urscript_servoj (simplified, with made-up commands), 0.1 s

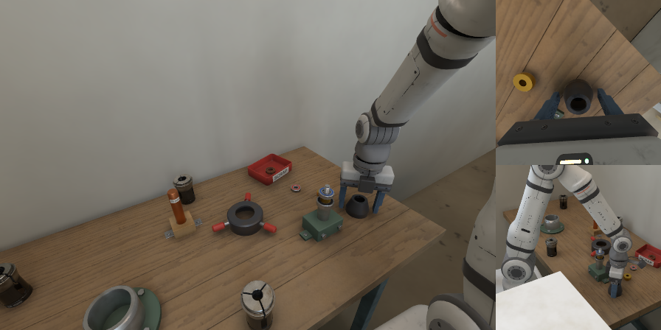R joints 24 13 132 0 35 -163, 396 -150 22, -1 0 -100, -66 -75 0, 73. Torso joints 378. Base. Camera 67 271 468, 79 -28 -54, -38 -92 -7
servoj([0.4203, 0.2309, 2.3062, 0.0012, 0.6137, -2.8477])
rq_move(86)
set_torso([0.378])
set_base([0.000, 0.000, 0.0000])

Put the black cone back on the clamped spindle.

servoj([0.4203, 0.2450, 2.3126, 0.0012, 0.5919, -2.8477])
